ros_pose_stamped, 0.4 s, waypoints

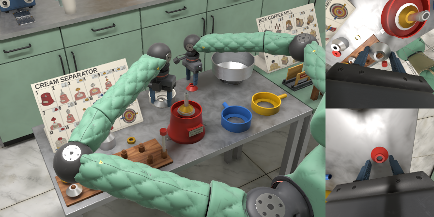R 992 -108 50, 0 0 -100, 100 5 0, 50. L 704 219 217, 0 0 -100, -78 -63 0, 58. Base. Camera -319 736 1046, 71 -36 -60, -48 -88 -3
right_pose: {position: {x: 0.9918, y: -0.1082, z: 0.0504}, orientation: {x: 0.690, y: 0.724, z: 0.001, w: 0.001}}
right_gripper: {position: 0.0504}
left_pose: {position: {x: 0.7035, y: 0.2190, z: 0.2170}, orientation: {x: -0.901, y: 0.433, z: 0.001, w: 0.001}}
left_gripper: {position: 0.0582}
base: {forward: 0.0000, left: 0.0000, turn_left: 0.000}

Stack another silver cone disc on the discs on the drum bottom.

right_pose: {position: {x: 0.9918, y: -0.1084, z: 0.0506}, orientation: {x: 0.690, y: 0.724, z: 0.001, w: 0.001}}
left_pose: {position: {x: 0.7110, y: 0.1092, z: 0.2298}, orientation: {x: -0.901, y: 0.433, z: 0.000, w: -0.001}}
left_gripper: {position: 0.0485}
